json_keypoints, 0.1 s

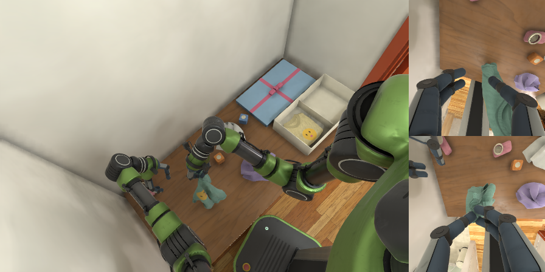R 468 -70 357, 4 17 -98, -25 -95 -17, 0, tips 0 -9 145, 12 3 147, -12 3 146. L 601 25 282, -33 9 -94, -1 -100 -9, 40, tips 0 29 146, 12 -28 146, -12 -28 147. Base. Camera 185 80 1257, 35 -29 -89, -83 -54 -15
{"right": {"points": [463.0, -89.9, 475.4, 470.3, -60.1, 359.0, 465.3, -79.2, 355.5], "thumb": [0.0, -9.3, 145.1], "index": [11.5, 3.4, 147.0], "middle": [-11.5, 3.0, 146.0]}, "left": {"points": [640.1, 14.9, 395.3, 600.4, -4.7, 279.8, 601.2, 55.4, 285.1], "thumb": [0.0, 29.4, 145.5], "index": [11.5, -28.1, 146.5], "middle": [-11.5, -28.1, 146.6]}, "base": [0.0, 0.0, 0.000]}

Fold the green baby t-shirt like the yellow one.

{"right": {"points": [463.2, -89.9, 484.8, 470.5, -60.1, 368.4, 465.5, -79.1, 364.9], "thumb": [0.0, 14.1, 132.4], "index": [11.5, -15.0, 137.1], "middle": [-11.5, -13.7, 136.8]}, "left": {"points": [640.5, 14.9, 404.5, 600.8, -4.9, 289.0, 601.5, 55.6, 294.3], "thumb": [0.0, 29.2, 145.5], "index": [11.5, -28.7, 146.8], "middle": [-11.5, -29.0, 146.5]}, "base": [0.0, 0.2, 0.000]}
